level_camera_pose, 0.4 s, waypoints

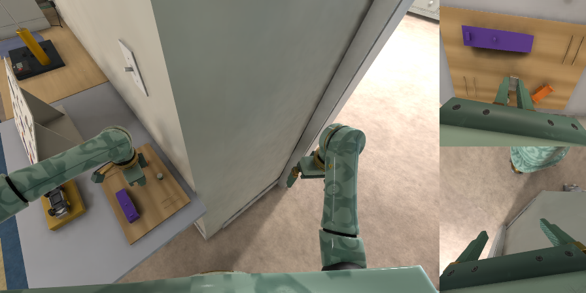R 279 570 276, 0 100 0, -100 0 -5, 110. L -268 609 304, 0 100 1, -52 -1 85, 17. Base. Camera 660, 0 81 59, 100 0 0
R570642319500600500400500495110 L433652326500600501448499585017 B500500500

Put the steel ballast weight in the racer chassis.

L420644323499600500474499596008
